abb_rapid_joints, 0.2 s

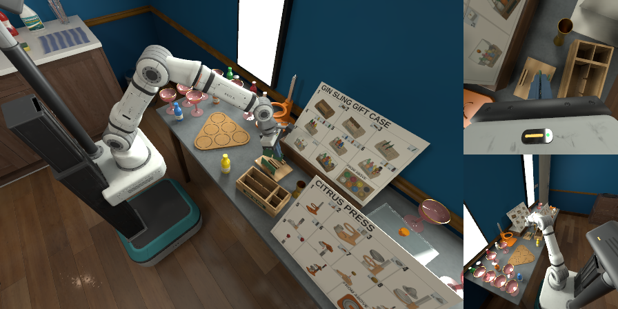R joints 44 32 88 -14 38 31, 521 -488 139, 18 -38 -91, -91 -41 -1, 2. Torso joints 400. Base. Camera 9 -796 857, 40 47 -79, 77 -64 0
MoveAbsJ [43.8,31.7,87.9,-13.8,37.8,31.3], vmax, fine, tool0;
g_MoveTo 2.0;
Set_torso [400.5];
Set_base [0.0,0.0,0.0];

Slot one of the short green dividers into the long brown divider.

MoveAbsJ [46.4,29.8,91.0,-6.1,34.7,14.4], vmax, fine, tool0;
g_MoveTo 0.4;
